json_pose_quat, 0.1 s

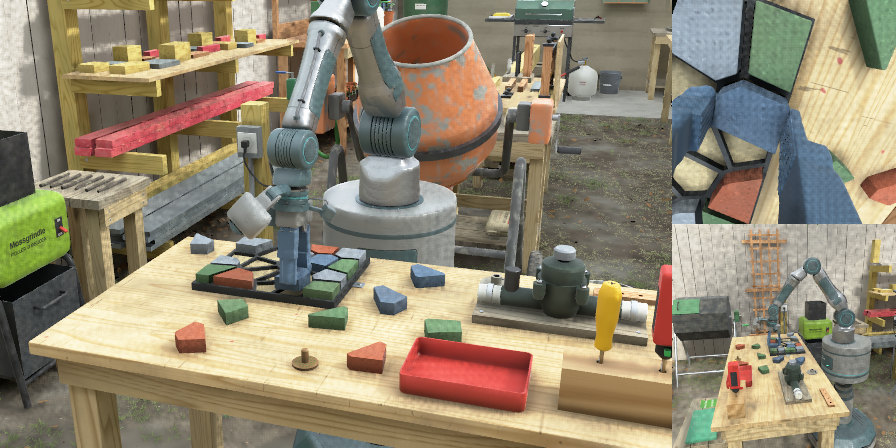R 521 -178 53, 15 -3 -99, 96 -23 15, 60. Base. Camera 1851 46 625, -94 -9 -33, -10 100 -1
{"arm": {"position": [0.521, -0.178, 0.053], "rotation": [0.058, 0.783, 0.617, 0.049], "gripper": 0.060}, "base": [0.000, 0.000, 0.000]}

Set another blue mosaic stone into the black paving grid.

{"arm": {"position": [0.521, -0.179, 0.050], "rotation": [0.057, 0.786, 0.614, 0.044], "gripper": 0.050}}
